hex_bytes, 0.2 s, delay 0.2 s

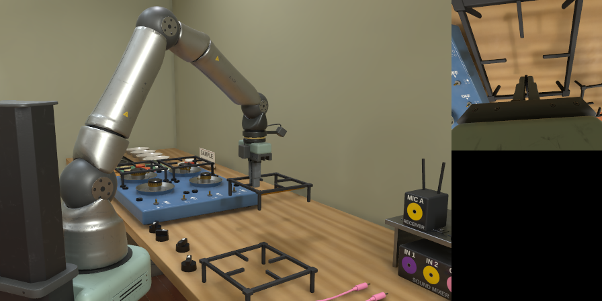R 80 308 1214, 0 100 -1, 46 0 -89, 5. Base. Camera 1307, 0 17 99, 100 1 0

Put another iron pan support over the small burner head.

7D150E7FA800800800FFF800800800
